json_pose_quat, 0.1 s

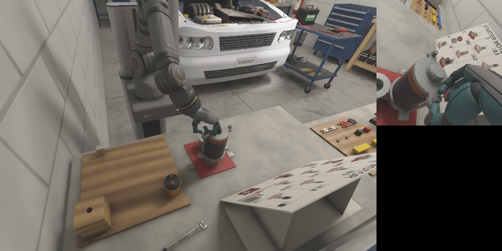R 453 100 981, 0 0 -100, 53 85 0, 10, tips 14 24 91, 14 55 92, 5 37 62. Base. Camera 799 -112 1379, -68 30 -67, 37 93 4
{"arm": {"position": [0.453, 0.100, 0.981], "rotation": [0.002, -0.275, -0.962, -0.002], "gripper": 0.010, "thumb": [0.014, 0.024, 0.091], "index": [0.014, 0.055, 0.092], "middle": [0.005, 0.037, 0.062]}, "base": [0.000, 0.000, 0.000]}

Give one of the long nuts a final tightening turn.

{"arm": {"position": [0.453, 0.099, 0.980], "rotation": [0.002, -0.275, -0.961, -0.001], "gripper": 0.007, "thumb": [0.014, 0.026, 0.091], "index": [0.014, 0.052, 0.092]}}
